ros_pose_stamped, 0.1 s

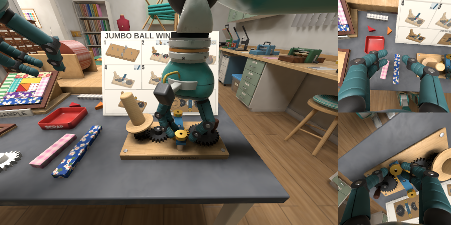R 400 -29 73, 0 0 -100, 45 89 0, 28, tips 0 -23 146, 12 22 146, -12 22 147. L 449 245 204, 58 1 -81, 2 -100 1, 31, tips 0 24 145, 12 -24 147, -12 -24 147. Base. Head 0 32. Camera 198 0 251, 85 0 -53, 0 -100 0
right_pose: {position: {x: 0.4004, y: -0.0289, z: 0.0734}, orientation: {x: 0.230, y: 0.973, z: -0.001, w: 0.000}}
right_gripper: {position: 0.0283}
right_thumb: {thumb_x: 0.0000, thumb_y: -0.0235, thumb_z: 0.1457}
right_index: {index_x: 0.0115, index_y: 0.0220, index_z: 0.1463}
right_middle: {middle_x: -0.0115, middle_y: 0.0219, middle_z: 0.1467}
left_pose: {position: {x: 0.4487, y: 0.2452, z: 0.2036}, orientation: {x: 0.952, y: 0.013, z: 0.307, w: 0.000}}
left_gripper: {position: 0.0310}
left_thumb: {thumb_x: 0.0000, thumb_y: 0.0244, thumb_z: 0.1454}
left_index: {index_x: 0.0115, index_y: -0.0237, index_z: 0.1467}
left_middle: {middle_x: -0.0115, middle_y: -0.0237, middle_z: 0.1467}
base: {forward: 0.0000, left: 0.0000, turn_left: 0.000}
head: {pan: 0.002, tilt: 0.562}

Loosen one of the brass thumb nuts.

right_pose: {position: {x: 0.3994, y: -0.0279, z: 0.0734}, orientation: {x: 0.474, y: 0.880, z: -0.001, w: 0.000}}
right_thumb: {thumb_x: 0.0000, thumb_y: -0.0236, thumb_z: 0.1457}
right_index: {index_x: 0.0115, index_y: 0.0216, index_z: 0.1471}
left_pose: {position: {x: 0.4486, y: 0.2454, z: 0.2038}, orientation: {x: 0.951, y: 0.013, z: 0.307, w: 0.000}}
left_gripper: {position: 0.0313}
left_thumb: {thumb_x: 0.0000, thumb_y: 0.0247, thumb_z: 0.1455}
left_index: {index_x: 0.0115, index_y: -0.0241, index_z: 0.1468}
left_middle: {middle_x: -0.0115, middle_y: -0.0241, middle_z: 0.1468}
base: {forward: 0.0000, left: -0.0001, turn_left: 0.000}
